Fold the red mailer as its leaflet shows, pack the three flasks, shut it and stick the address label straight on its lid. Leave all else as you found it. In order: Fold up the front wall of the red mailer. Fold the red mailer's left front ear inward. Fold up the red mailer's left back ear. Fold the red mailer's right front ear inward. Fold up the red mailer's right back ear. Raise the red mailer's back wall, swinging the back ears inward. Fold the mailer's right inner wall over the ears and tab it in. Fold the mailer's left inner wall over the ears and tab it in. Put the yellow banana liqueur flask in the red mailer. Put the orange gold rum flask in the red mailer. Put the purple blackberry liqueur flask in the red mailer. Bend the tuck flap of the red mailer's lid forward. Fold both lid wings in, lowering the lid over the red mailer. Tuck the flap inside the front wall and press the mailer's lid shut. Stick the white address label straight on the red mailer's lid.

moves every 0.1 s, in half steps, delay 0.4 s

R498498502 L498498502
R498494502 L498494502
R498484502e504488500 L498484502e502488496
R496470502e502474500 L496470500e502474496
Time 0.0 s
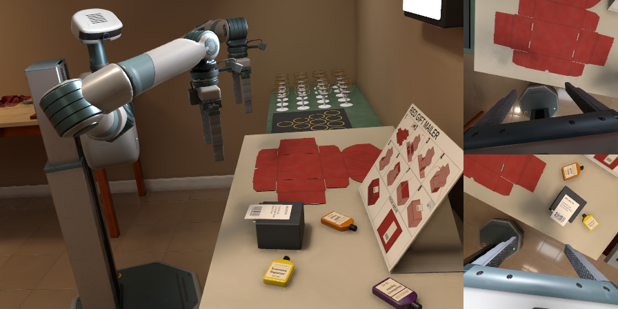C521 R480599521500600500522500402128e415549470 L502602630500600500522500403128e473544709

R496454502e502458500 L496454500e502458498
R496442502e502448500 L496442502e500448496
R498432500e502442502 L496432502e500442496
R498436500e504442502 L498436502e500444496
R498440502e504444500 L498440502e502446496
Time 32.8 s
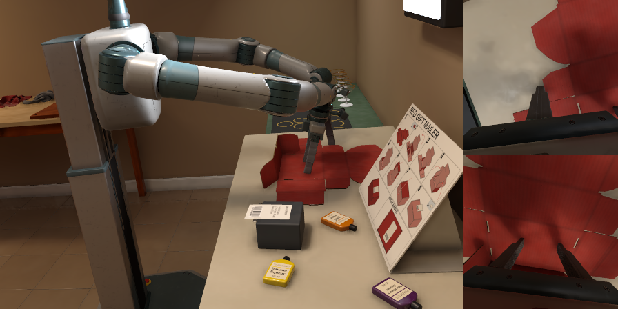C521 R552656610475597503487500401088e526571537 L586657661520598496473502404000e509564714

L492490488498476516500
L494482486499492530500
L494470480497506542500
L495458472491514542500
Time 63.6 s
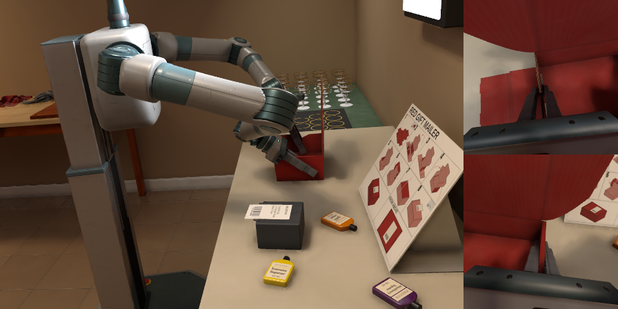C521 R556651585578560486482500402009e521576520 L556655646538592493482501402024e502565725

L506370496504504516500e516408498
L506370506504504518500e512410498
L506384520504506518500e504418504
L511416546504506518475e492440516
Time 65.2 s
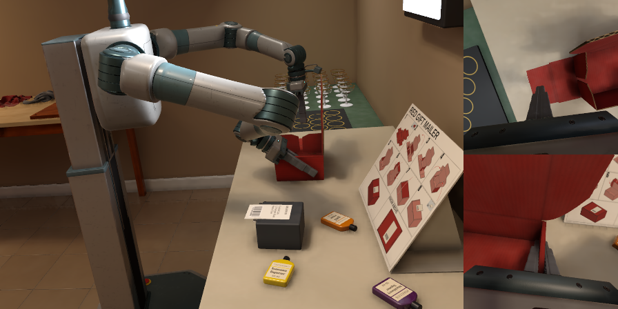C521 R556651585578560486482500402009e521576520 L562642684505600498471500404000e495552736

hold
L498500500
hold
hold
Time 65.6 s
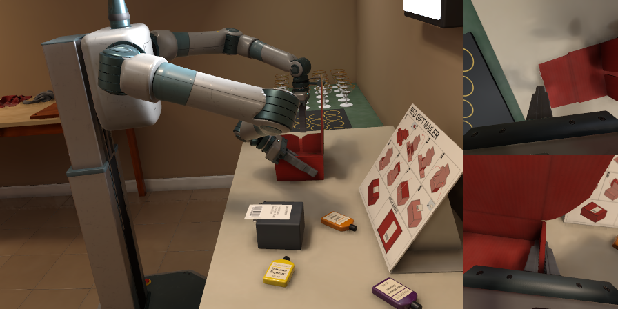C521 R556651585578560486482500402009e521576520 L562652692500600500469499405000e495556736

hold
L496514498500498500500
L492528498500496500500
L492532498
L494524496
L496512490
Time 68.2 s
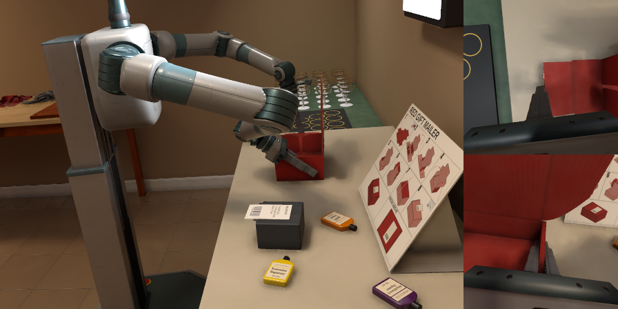C521 R556651585578560486482500402009e521576520 L560651690516598491492492401000e485558745

L486478418466514517500e521520475
L486492412462510513500e516526480
L486508422462506509500
L491534450472502505500
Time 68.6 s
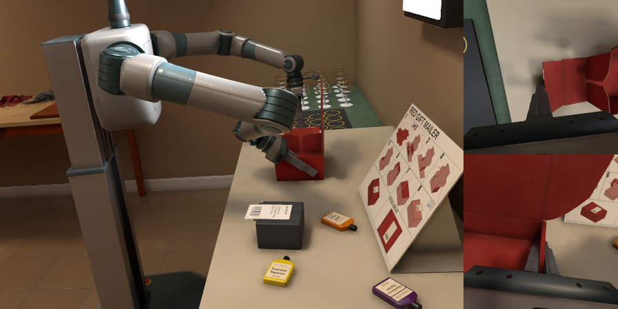C521 R556651585578560486482500402009e521576520 L560645685502598480488480403000e489557742

L495556476
L498556494
L500538502
L498496498
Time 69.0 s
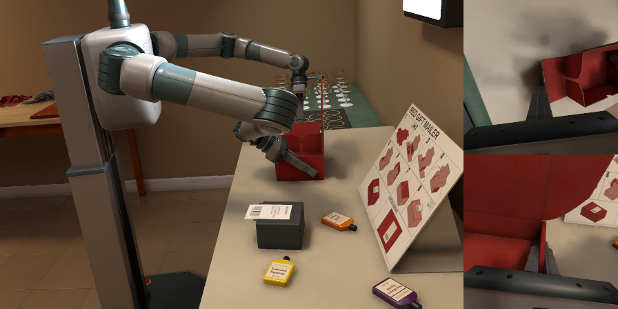C521 R556651585578560486482500402009e521576520 L558644673493592461485460409000e490562740

L496458486
L491432470
L487424458500500500514
L481434450e510466498
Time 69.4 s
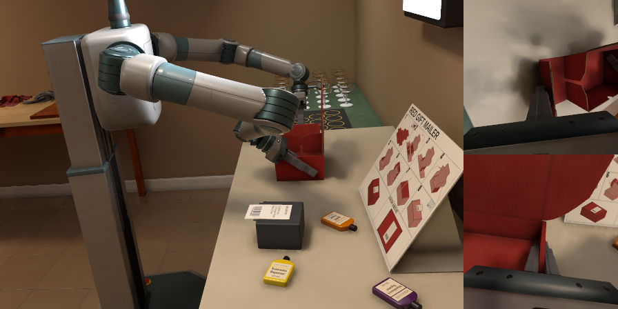C521 R556651585578560486482500402009e521576520 L558652672493590457485456411000e490566739

L477450449500500500540
L477474443500500502534
L478494434500502502530
L480508420
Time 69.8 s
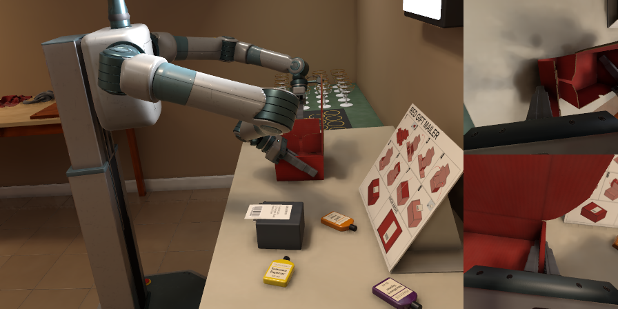C521 R556651586578560486482500402009e521576520 L557642668493590457485456411014e490561740

L480514410
L478514404
L478514406e539504453
L482510430e529504463
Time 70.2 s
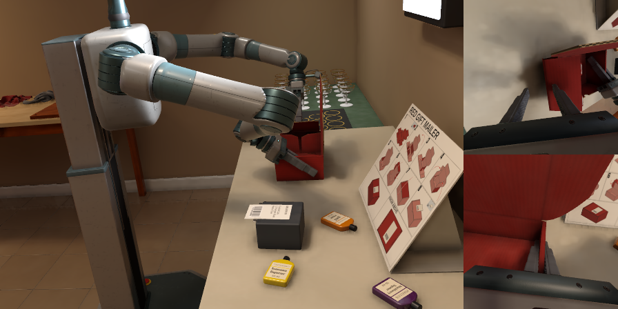C521 R556651586579560487483500401009e521576520 L554638659493590456485456411074e493560738

Le517500478
hold
hold
L498500498
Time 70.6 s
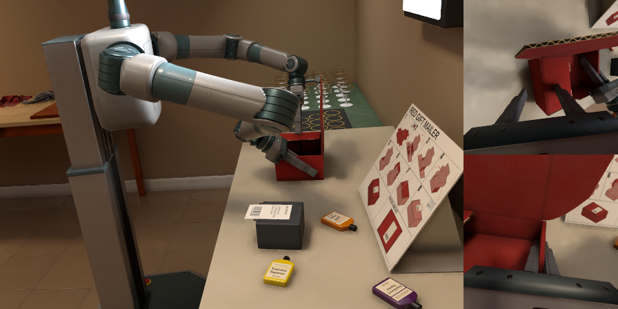C521 R556651586579560486483500401009e521576520 L551640644492590456485456412073e498561731

hold
hold
L510514502510496490500
L520526506517492478488
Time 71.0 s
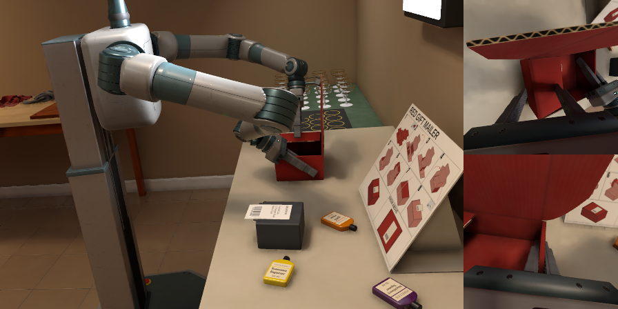C521 R556651586578560486483500402009e521576520 L550640641492590457485456412073e498561731

L530536509525490469500
L534540511529490465483
L538538511529490463500
L540536513531492461485
L540526511529492457500
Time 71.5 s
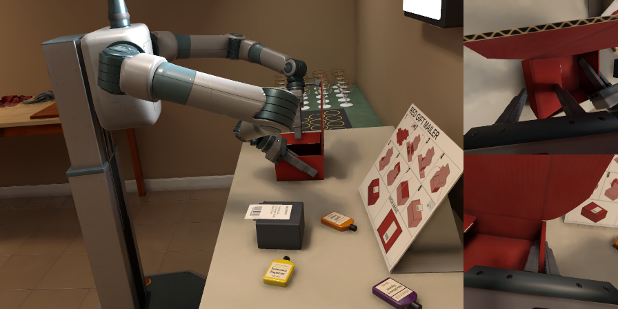C521 R556651586578560486482500402009e521576520 L552643641499592462484462409062e499560730

L540516507527494457488
L538508501523496455500
L540506505519496454491e508522484
L538506505511498450500
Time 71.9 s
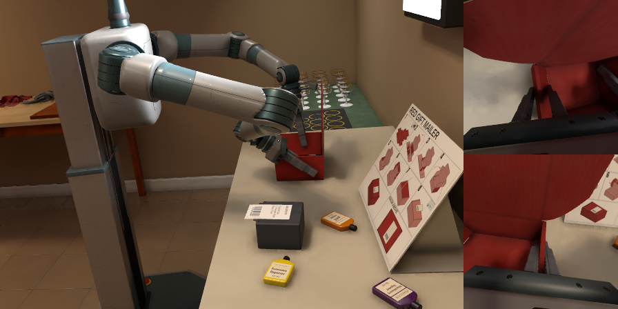C521 R556651585578560486482500402009e521576520 L558649643520595478483481403032e502559727

L532506505503498448500
L524506505499498448491
L516504504495496448500
L510502500495496448500
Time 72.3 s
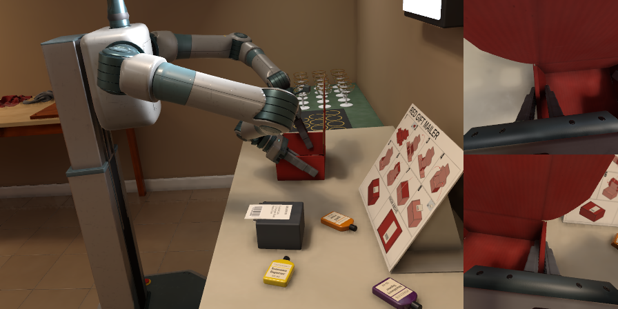C521 R557651585578561483478500402009e522576521 L563649643543589489483496402021e503562725

L506502500495496450497e462582511
L502510500497496462500
L500522498497496476500
L498530500500494488500
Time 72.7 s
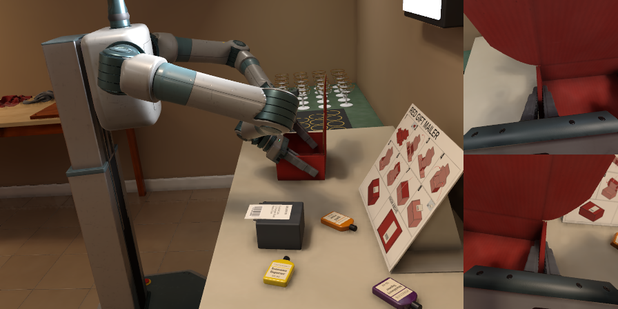C521 R557651585578561483479500402009e521576521 L567650643567573487482499402011e497573729

L496532500
L496530500
hold
hold
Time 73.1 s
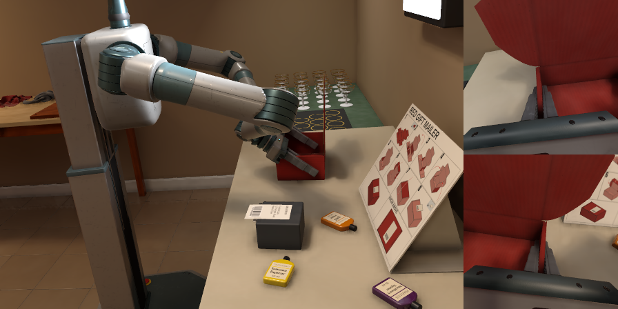C521 R557651586578560484480500402009e522576521 L568650643579559484481499402010e493580730

hold
L498516500
L498508500
hold
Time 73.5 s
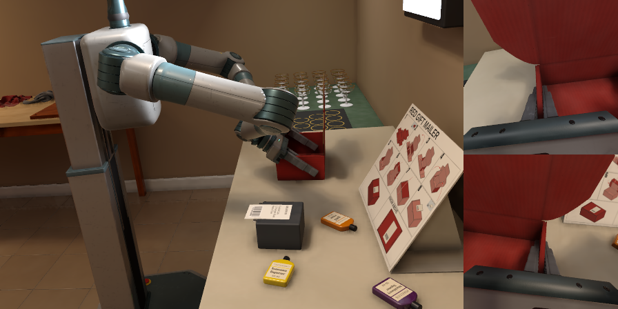C521 R557651586578561484480500402009e521576521 L567651643578560484481499402010e493580730

hold
hold
hold
hold
R500500498500500500500 L500498498500500500500
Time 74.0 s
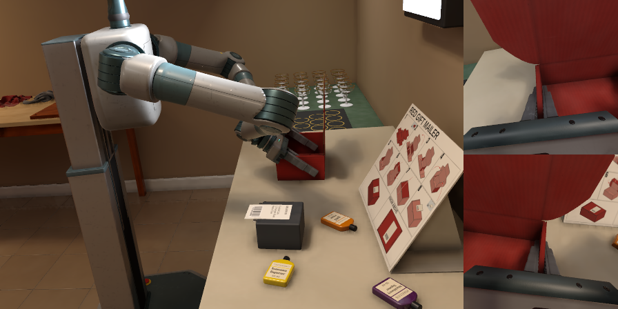C521 R557651586578560484480500402009e521576521 L567651643578560484481499402010e493580730

hold
hold
hold
hold
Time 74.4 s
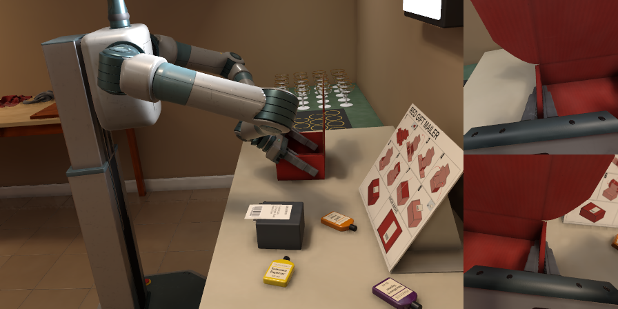C521 R557651586578560484480500402009e521576521 L567651643578560484481499402010e493580730

L498498500
hold
R498498498 L498498498500500500500
hold
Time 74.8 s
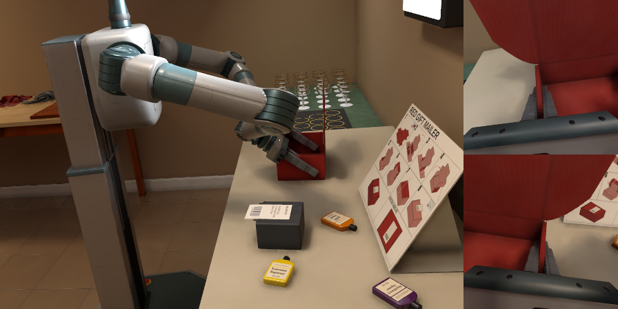C521 R557651585578560484480500402009e521576521 L567651643578561484480499402009e493580730

hold
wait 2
R498498500500500500533 L498498500500500500532
hold
hold
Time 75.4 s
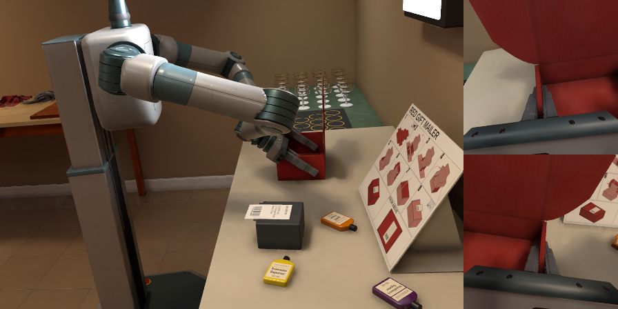C521 R557651585578560484480500402009e521576521 L567651643578561484480499402009e493580730

hold
R494482500500498502500 L496480502502496500500
R484452502502498516500 L490452504504494512500
R476420503507500530500e509428468 L482420502509496528500e534412499
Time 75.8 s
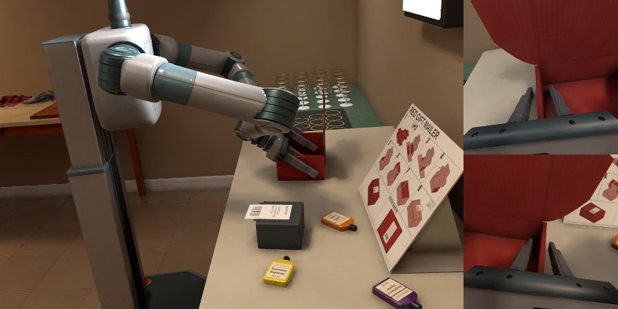C521 R557650585578560484480500402042e521576520 L567651643578561484480499402041e493580731

R472398505509502540500e511406462 L476398503509500540500e538374501
R468388505509502544500e507400462 L472390507509504546500e534358503
R468386507509502546500e503404464 L470392517509504548500e522362505
R464408511509504540500e501428476 L469400529509504548500e512372508
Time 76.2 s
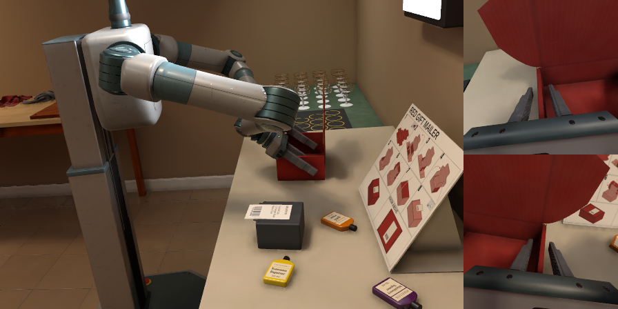C521 R555645586574566485481500402042e522571518 L566645644574565487483500402041e495575731

R458448515511512530500e502466498 L471414539509502548500
R454488507510520520536e502498504 L471428551509502548500
R454514485510530514500 L473442559509500550500
R459520449510536510500 L474450567509500550500
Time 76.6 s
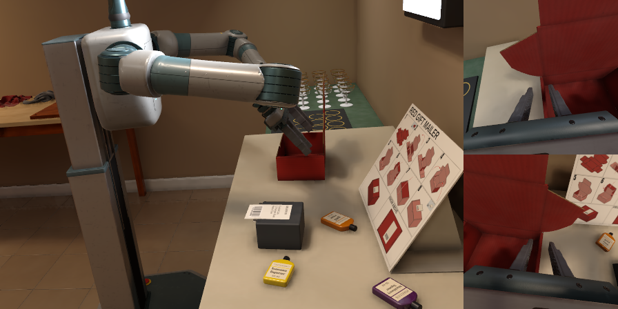C521 R551627587555583488479500402042e523555512 L562628647555583490481501402041e499552732

R462514413512540508500 L474454573509500548500
R467508387514544506500e456514399 L474456577509500548500
R467506373514544506500e443510383 L472458579509500548500
R469506371514546508500e435506381 L476464567509500540500
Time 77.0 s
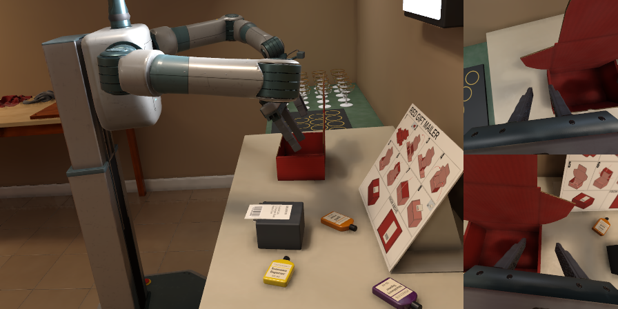C521 R543627584544589486463504407078e523556511 L558617658528596495480501402041e497539733

R469506371512546508500e429504382 L483478540
R469504371512546508500e421500384
R467504371512546508500e413496384 L496496506502500504500
R467502373514544508500e405492390
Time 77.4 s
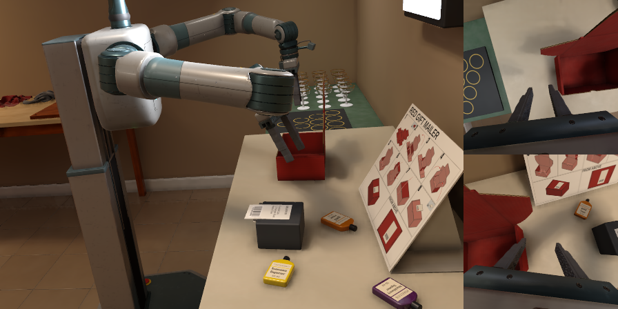C521 R538628566538591484443509418078e514558493 L554611669505600499480500402041e496534734

R467502373514544508500
R469504373512546508500
R469504373512546508500
R469504375512546506500
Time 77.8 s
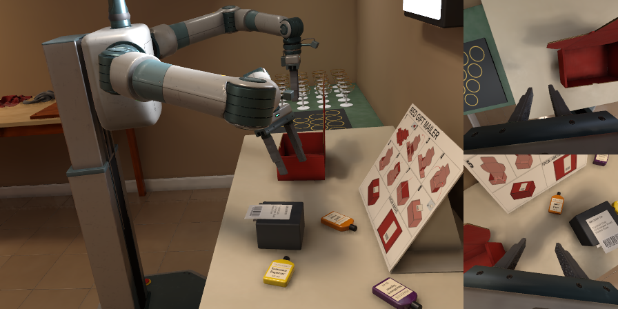C521 R533629545529594482423512437078e500558473 L554610671500600500480500402041e497533734

R469502375512546506500
R469502375512546506500
R469502375514544508500
R469502375514544508500
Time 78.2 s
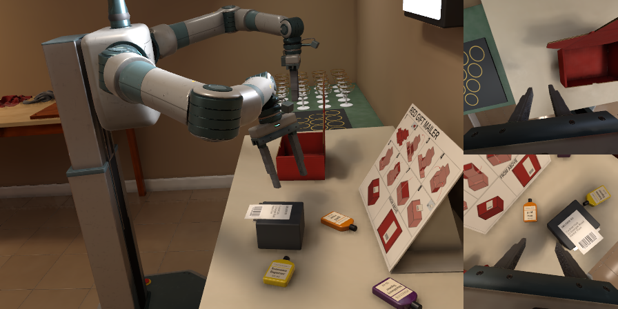C521 R528630524520596483409512460078e482556457 L554610671500600501480500402041e497533734

R469502377514544508500
R469502379512546506500
R469506381512546506500
R471518387512546508500
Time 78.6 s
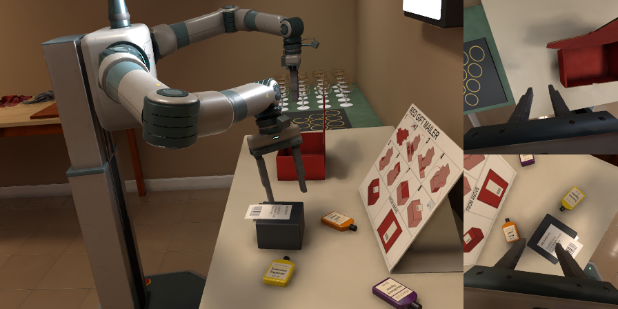C521 R524631503512598487402510485078e462553446 L554610671500600501480501402041e497533734

R474536395512544508500
R476556407512544508500
R478572418512542506500
R483566438510536504500
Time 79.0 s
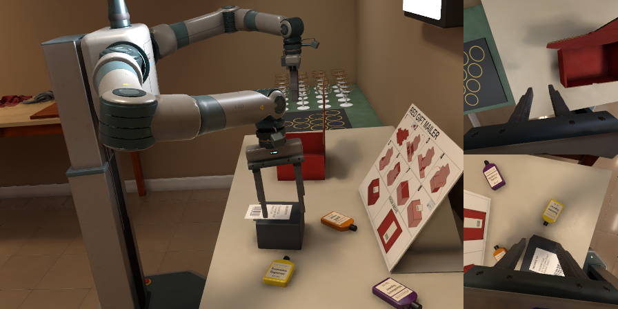C521 R519632483505600492401506512078e446550441 L554610671500600501480501402041e497533734

R489542462
hold
hold
hold
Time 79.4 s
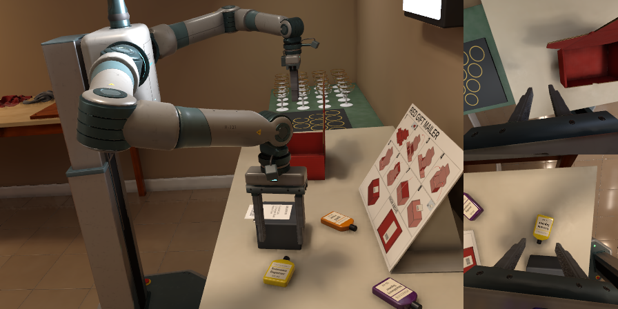C521 R515643469500600499407500536078e440549440 L554610671500600501480501402041e497533734

R498498502
hold
hold
hold
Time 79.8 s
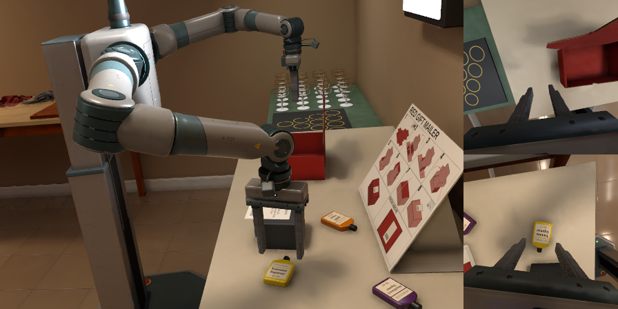C521 R515645466500600500408500540078e439549440 L554610671500600501480501402041e497533734

hold
R496496504 L496498504
hold
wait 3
R498528500500502500494
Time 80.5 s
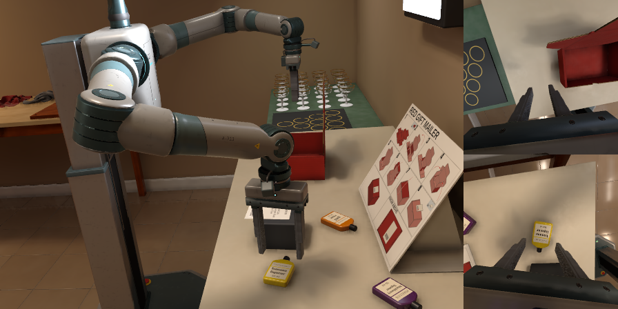C521 R515645467500600500408500540078e439549440 L554610671500600501480501402041e497533734

R496556500500504500500
R496564500
R496550500
R498528502
R498514502
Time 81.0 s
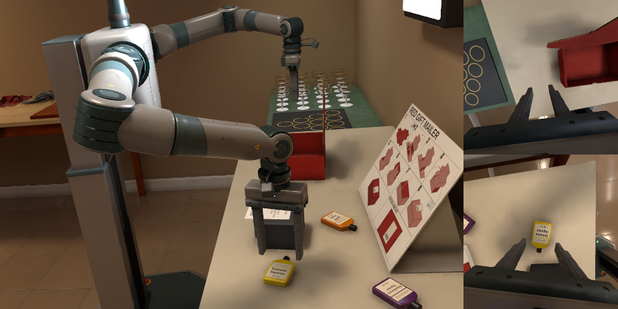C521 R515649466500600500409500540072e440550440 L553610671500600501480501402041e496533734

hold
R498500502
hold
R498498502500500500478
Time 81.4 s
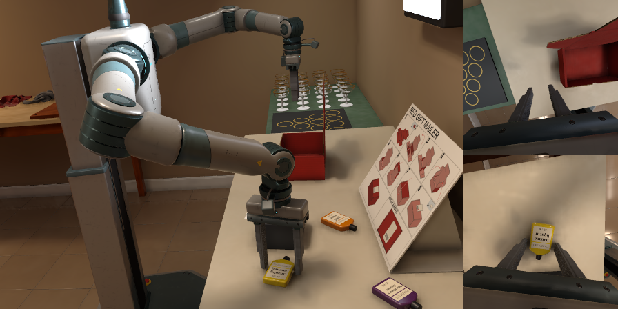C521 R515656466500600500409500541072e442552440 L553610671500600501480501402041e496533734

hold
hold
hold
hold
R500498502500500500492
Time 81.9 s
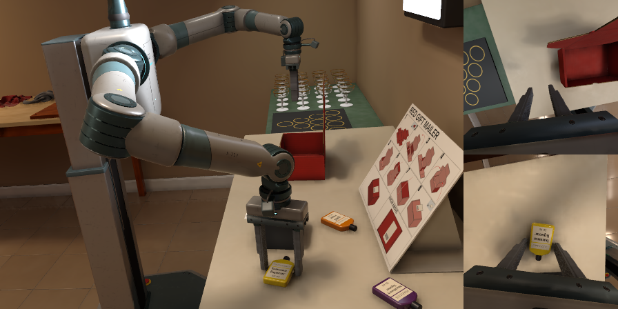C521 R515657466500600500409500541055e442552440 L553610671500600501480501402041e496533734

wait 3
R498484502
R498464502
R498426502
R498392506
R501374522
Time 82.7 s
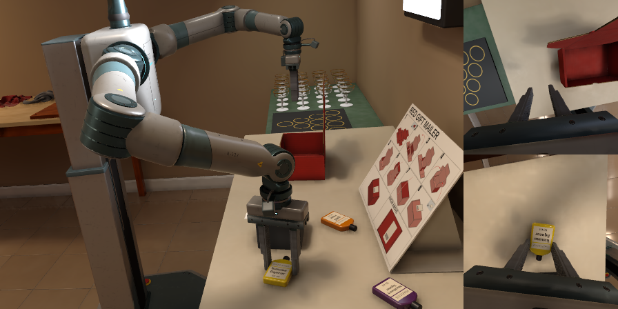C521 R515656466500600500409500541055e442552440 L553610671500600501480501402041e497533734

R503376542498496500500
R508400568500482500500
R510428588500468502500
R515456610500456502500e566506512 Le502502496
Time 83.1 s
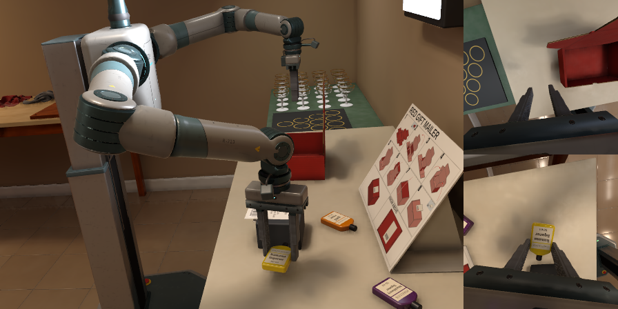C521 R515642467500600500409500541055e438549440 L553610671500600501480501402041e496533734

R515478626500452502500
R517490638500452500500
R517494646500452500500
R517498646500452500500
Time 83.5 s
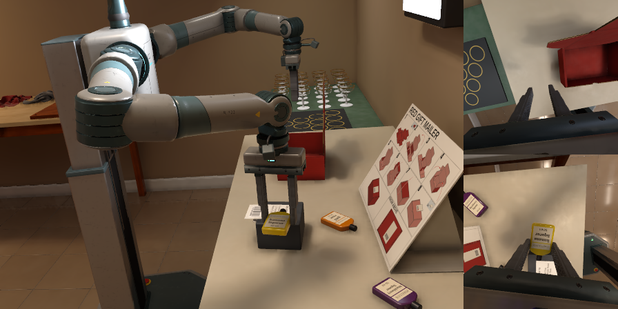C521 R517628480500600500404500528055e442549440 L553610671500600501480501402041e497533734

R519500646500452500500
R519500646502452500500
R517500644502454500500e622514565
R517500644502454500500
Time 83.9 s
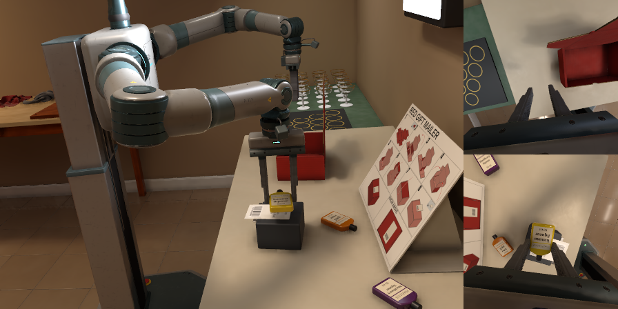C521 R520627503499600499400499501055e459551445 L553610671500600501480501402041e496533734

R517498644500452500500
R517498644500452500500
R517500644500452500500
R519500644502454500500
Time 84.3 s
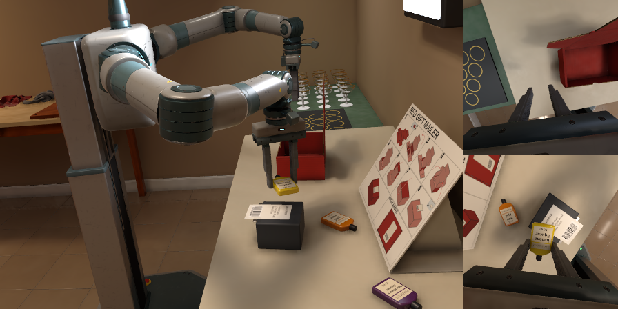C521 R524628526499600500403499474055e479554455 L554610671500600501480501402041e496533734

R519500644502454498500e603510616
R521500644502452498500
R527500641502452498500
R535500639500452500500
